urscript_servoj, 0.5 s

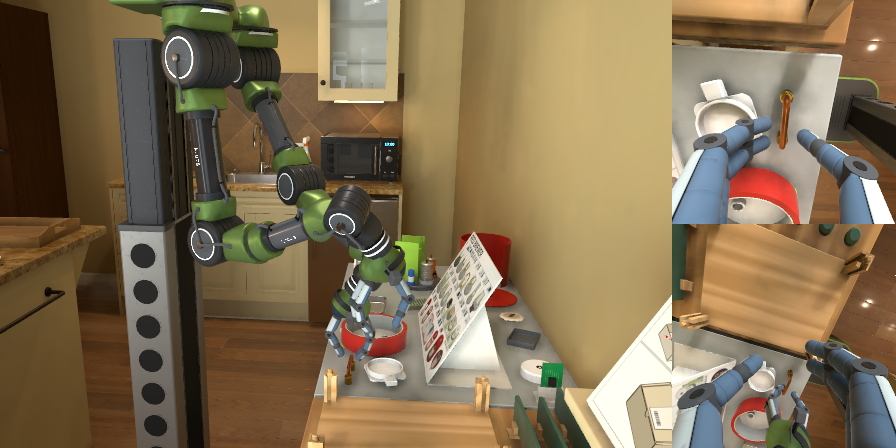R joints 28 -1 115 30 -86 134, 464 -360 222, 0 0 -100, -92 -40 0, 46, tips 0 -32 145, 12 31 147, -12 32 147. L joints -46 31 43 27 -104 43, 392 -170 64, 0 0 -100, -100 4 0, 27, tips 0 23 146, 12 -21 147, -12 -22 147. Torso joints 797. Base. Camera 474 -1383 656, -9 97 -23, 100 10 1
servoj([0.4816, -0.0236, 2.0084, 0.5247, -1.5080, 2.3405]) # right
rq_move(161) # right
set_thumb([0.000, -0.032, 0.145]) # right
set_index([0.012, 0.031, 0.147]) # right
set_middle([-0.012, 0.032, 0.147]) # right
servoj([-0.8004, 0.5493, 0.7434, 0.4726, -1.8095, 0.7535]) # left
rq_move(199) # left
set_thumb([0.000, 0.023, 0.146]) # left
set_index([0.012, -0.021, 0.147]) # left
set_middle([-0.012, -0.022, 0.147]) # left
set_torso([0.797])
set_base([0.000, 0.000, 0.0000])

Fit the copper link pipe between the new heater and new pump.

set_index([0.012, 0.032, 0.147]) # right
servoj([-0.7994, 0.5944, 0.6007, 0.4642, -1.7177, 0.7041]) # left
rq_move(201) # left
